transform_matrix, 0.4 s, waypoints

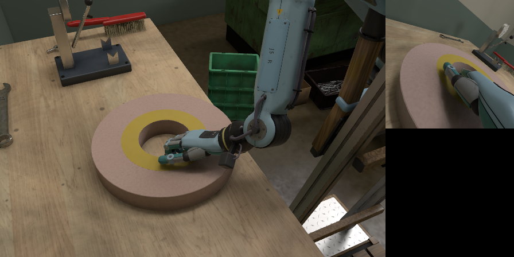R 201 551 12, 6 28 -96, 80 56 21, 0, tips 65 96 79, 21 87 107, 5 84 111, -13 77 105, -32 75 94. Camera -305 756 663, 67 -29 -69, -39 -92 1
matrix: -0.595 0.801 0.065 0.201 0.782 0.559 0.276 0.551 0.185 0.215 -0.959 0.012; gripper: 0.000; thumb: 0.065 0.096 0.079; index: 0.021 0.087 0.107; middle: 0.005 0.084 0.111; ring: -0.013 0.077 0.105; little: -0.032 0.075 0.094

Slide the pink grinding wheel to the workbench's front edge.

matrix: -0.590 0.799 0.114 0.161 0.790 0.543 0.284 0.538 0.165 0.258 -0.952 0.024; thumb: 0.064 0.096 0.079; index: 0.024 0.065 0.097; ring: -0.013 0.078 0.106; little: -0.033 0.055 0.083
